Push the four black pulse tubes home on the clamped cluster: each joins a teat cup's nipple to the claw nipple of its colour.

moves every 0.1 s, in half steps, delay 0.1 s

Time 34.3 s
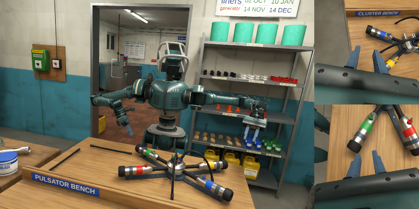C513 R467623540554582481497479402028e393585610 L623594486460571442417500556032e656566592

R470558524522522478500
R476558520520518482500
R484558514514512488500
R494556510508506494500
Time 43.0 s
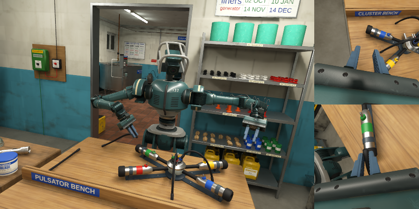C513 R476624544560580490441535427013e395589606 L623594486460571442417500556032e656566592

R548462486526528500500e520500432
R548464484526528500500
R550466484528528500500
R552470482528528500500
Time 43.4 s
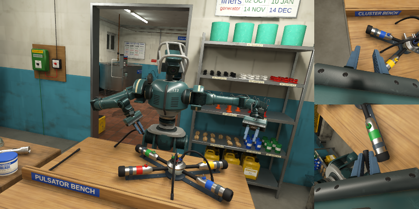C513 R485616541557582494429546447013e399590592 L623594486460571442417500556032e656566592

R552472480526528502500
R552474478524526502500
R552478478524528502500
R552482476526528504500
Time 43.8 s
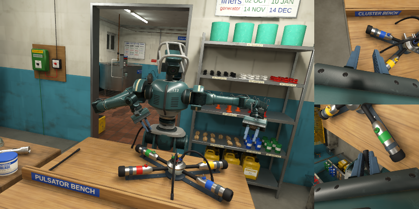C513 R496610537555583498420553472013e407589577 L623594486460571442417500556032e656566592

R554486474526528504500
R554488472524528504500
R554492470524528504500
R552498468524528504500
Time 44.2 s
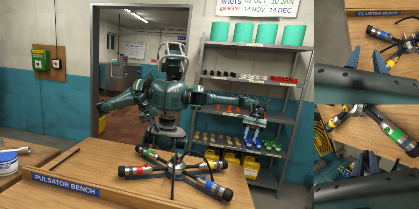C513 R508607531553585503415553499013e418587564 L623594486460571442417500556032e656566592

R552502468524528504500
R552506466522528506500
R550510466522528506500
R548512466524530506500
